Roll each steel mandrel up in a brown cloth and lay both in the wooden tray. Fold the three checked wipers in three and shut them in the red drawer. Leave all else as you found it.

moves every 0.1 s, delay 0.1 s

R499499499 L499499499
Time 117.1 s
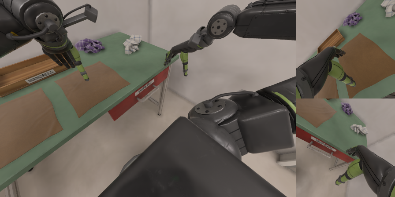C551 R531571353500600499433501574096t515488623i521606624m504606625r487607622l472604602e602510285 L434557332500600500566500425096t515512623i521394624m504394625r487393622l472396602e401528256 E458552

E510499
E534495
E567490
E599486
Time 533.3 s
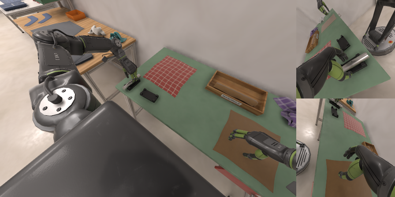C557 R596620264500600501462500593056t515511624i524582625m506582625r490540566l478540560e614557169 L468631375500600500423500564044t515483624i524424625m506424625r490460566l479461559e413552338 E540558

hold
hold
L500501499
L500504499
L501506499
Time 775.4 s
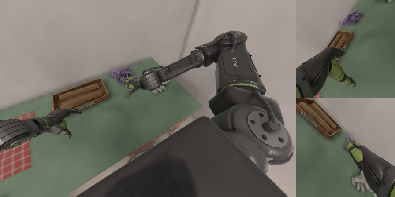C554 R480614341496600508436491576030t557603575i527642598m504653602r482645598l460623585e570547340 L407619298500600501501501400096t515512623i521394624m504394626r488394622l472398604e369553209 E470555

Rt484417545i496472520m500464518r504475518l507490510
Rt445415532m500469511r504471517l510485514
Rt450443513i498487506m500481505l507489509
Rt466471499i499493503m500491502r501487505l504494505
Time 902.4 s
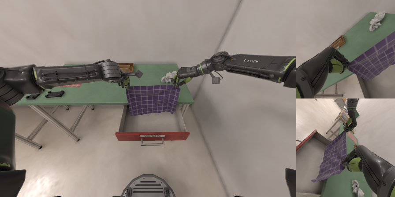C544 R541590367480596521404477514000t513546624i521550626m503553627r487547621l473549609e605531290 L469590367500599517499517401000t515456624i521448626m505451625r488453622l472451609e398539300 E500545

hold
hold
hold
hold
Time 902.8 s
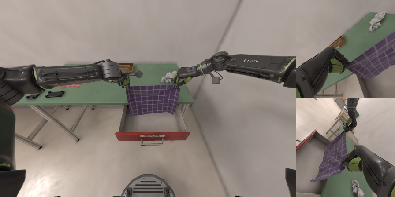C544 R541590367480596521404477514000t513546624i521550626m503553627r487547621l473549609e605531290 L469590367500599517499517401000t515456624i521448626m505451625r488453622l472451609e398539300 E500545

hold
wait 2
R499504498 L499504499
R499508498 L499508499
R500511499500500499500 L499511499
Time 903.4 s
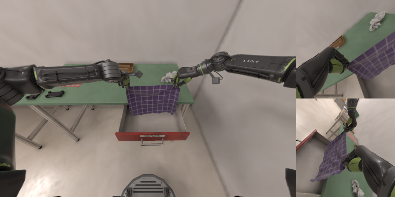C544 R541590367480596521404477514000t513546624i521550626m503553627r487547621l473549609e605531290 L469590367500599517499517401000t515456624i521448626m505451625r488453622l472451609e398539300 E500545

R500510499 L500511499
R499511499500501498500 L500511498
R499510499 L499511498
R499509498500500499500 L499509499e502504502
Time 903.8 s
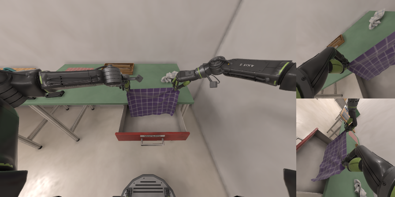C544 R541595366481596521403478514000t513546624i521550626m503553627r487547621l473549609e605533291 L469596367500599517499517401000t515456624i521448626m505451625r488453622l472451609e398542301 E500545

R499508498500500499500 L499508498e503501502
R499508495500500498500 L500507495
R500507491499500498500e503504498 L500507491
R500505487499501498500e506503495 L499506487
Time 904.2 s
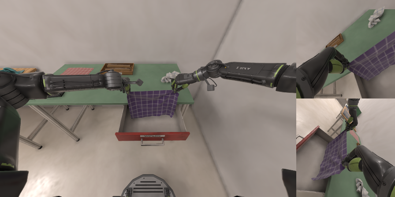C544 R541600366483596521403480514000t513546624i521550626m503553627r487547621l473549609e605534292 L469600367500599517499517401000t515456624i521448626m505451625r488453622l472451609e398544301 E500545

R499505484500501498500e507502494 L499505484
R499505483500500498500 L499505483
R500506484500500498500 L499506484
R499507485500500498500e506504495 L499507485
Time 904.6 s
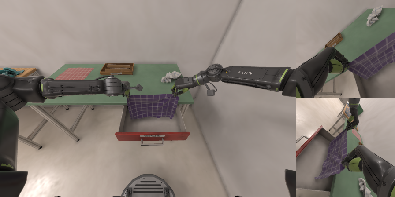C544 R541604360486597520403483515000t513546624i521550626m503553627r487547621l473549609e608535289 L469604361500598517499517402000t515456624i521448626m505451625r488453622l472451609e397545300 E500545

R499507486500500498500e505504496 L500508486
R500507486499501498500e504504497 L500508486
R500507486499501498500e505504496 L500508486
R499507486499500498500e504502496 L500508486
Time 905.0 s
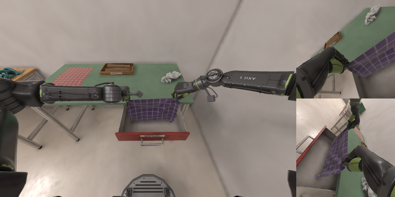C544 R541607354489598519402486516000t513546624i521550626m503553627r487547621l473549609e611536286 L469607355500598517499517402000t515456624i521448626m505451625r488453622l472451609e395547300 E500545

R499508486500500498500e503503497 L499508486
R499509487500500498500e504506497 L499509487
R499509487500500498500e504505497 L500509487
R499508488500501498500e503504498 L500509488
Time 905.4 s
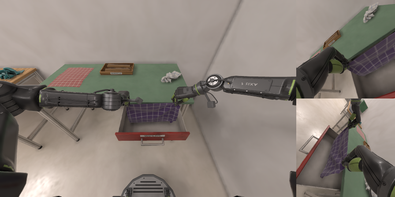C544 R541611349492598519402489516000t513546624i521550626m503553627r487547621l473549609e613537284 L469611349500599517499517401000t515456624i521448626m505451625r488453622l472451609e394549299 E500545

R500509488499501498500e503505498 L499509488
R500509488499500498500e503506498 L499509488
R500509489500500498500e502506499 L500509488
R499508489500500498500e502505499 L500508489
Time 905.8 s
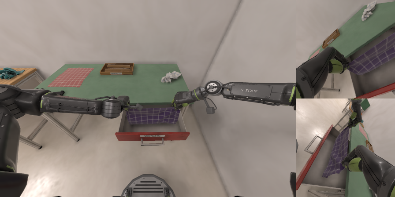C544 R541615344495598518402492517000t513546624i521550626m503553627r487547621l473549609e614539283 L469616344500599517499517401000t515456624i521448626m505451625r488453622l472451609e394552299 E500545

R499509490 L499509490
R499509491500500499500 L499509491
R500508491500501498500e500502500 L500508492
R499507492e501506500 L500508492
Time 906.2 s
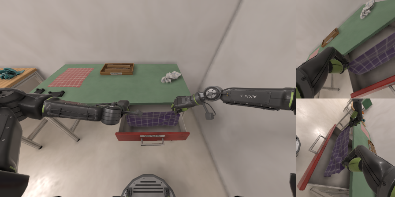C544 R541620340497598518402494517000t513546624i521550626m503553627r487547621l473549609e615541283 L468620340500598517499517402000t515456624i521448626m505451625r488453622l472451609e394555299 E500545

R500507492500500498500e501506500 L499507492
R500507493e501505500 L499507492
R499506494500500499500e501505500 L499507493
R499503496e499501501 L500503496
